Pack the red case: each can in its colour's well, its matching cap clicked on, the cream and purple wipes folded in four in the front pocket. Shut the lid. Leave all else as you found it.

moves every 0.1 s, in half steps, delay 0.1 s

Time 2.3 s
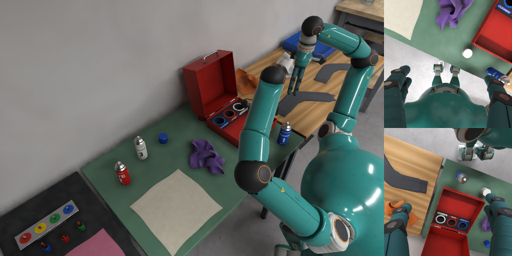C545 R605665477500600500459500409126t500425646i512574647m488574647e669644483 L557675413499600500541500591126t500575645i512426647m488426647e535645347

hold
R500496500 L500496500
R503486499e507480485 L501486498e492500509
R503474499e511462478 L503472499e490494513
R501462498502500501500e510454480 L503462499e494482513
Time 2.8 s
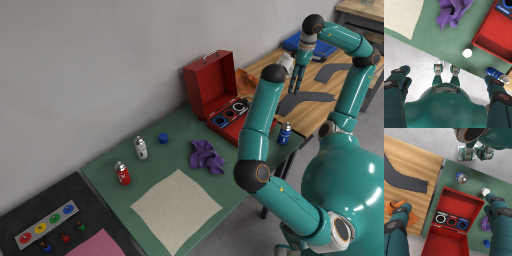C545 R605662477500600500459500409126t500425646i512574647m488574647e669642481 L558672413499600500541500591126t500575645i512426647m488426647e535645348

R501454498e504452486 L501454498e499476513
R500448500e500452488 L500448500501500503500e503470511
R500448500e500454493 L500450500e505466508
R500456500e503456495 L500456500e505462503
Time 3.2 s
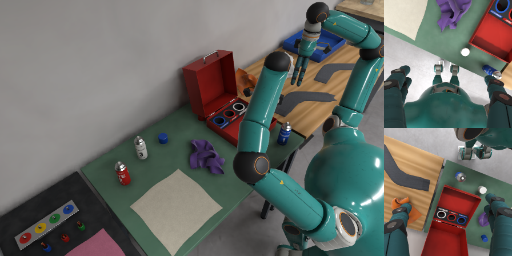C545 R605651476499600500459500409126t500425646i512574647m488574647e670631478 L558661413498600500541500591126t500575645i512426647m488426647e534640351

R500458500e505456496 L500458500e507458497
R502456501e503456495 L500456500e509454496
R500456500e504456493 L500454500e509454496
R501458498501500503500e506454494 L503458499e508458498
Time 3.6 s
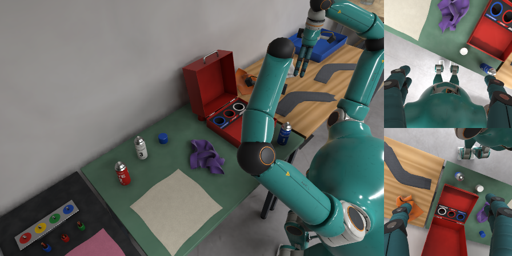C545 R606641476499600500459500409126t500425646i512574647m488574647e670621476 L558651413498600500541500591126t500575645i512426647m488426647e536630351

R501456498e506454494 L501458498e509456496
R502460501500500500500e504454493 L500458500e509458496
R502462501e504454493 L500462500e507460497
R500460500e504452493 L500462500e509460496
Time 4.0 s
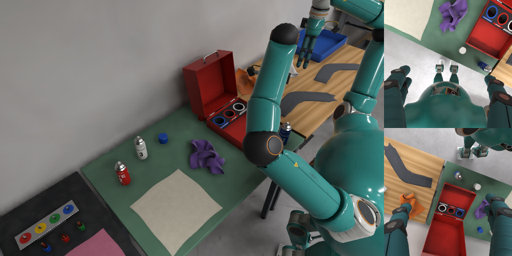C545 R606632476498600500459500409126t500425646i512574647m488574647e671611475 L558642413498600500541500591126t500575645i512426647m488426647e538621350

R497462501e504450493 L499462502e509460496
R496470502e505450496 L497470501e504468498
R496484502498500499500e504460498 L496484502499500497500e500478496
R493498503499500497500e499480502 L493498503
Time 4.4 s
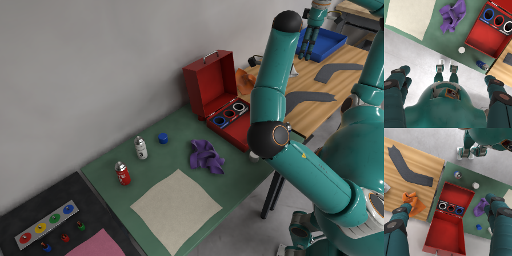C545 R606624476499600500459500409126t500425646i512574647m488574647e672600473 L558635413498600500541500591126t500575645i512426647m488426647e540613349

Re496498502 L494504501
hold
L503496499
hold
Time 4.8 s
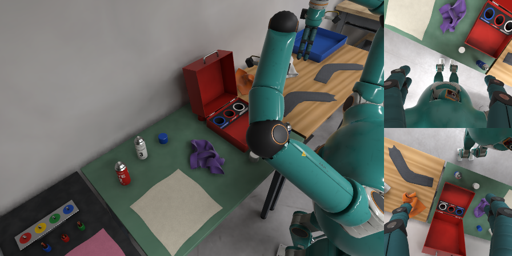C545 R605625477500600500459500409126t500425646i512574647m488574647e672597474 L557635413500600500541500591126t500575645i512426647m488426647e539612349

hold
R500500500
hold
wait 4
B501502499
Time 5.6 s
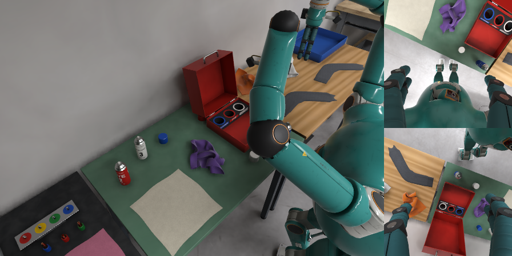C545 R605625477500600500459500409126t500425646i512574647m488574647e672597474 L557635413499600500541500591126t500575645i512426647m488426647e539612349

B502505498
B503508496
B504511494
B505514492
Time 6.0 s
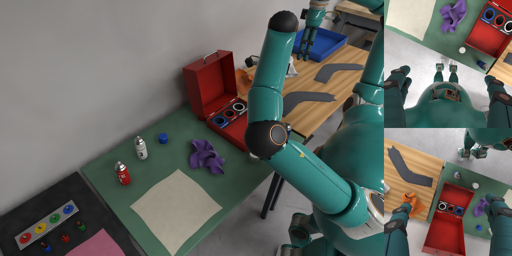C545 R604625475500600500458500409126t500425646i512574647m488574647e671597472 L556635412499600500542500591126t500575645i512426647m488426647e538611348

B507517490
B508520489
B509523488
B510525487
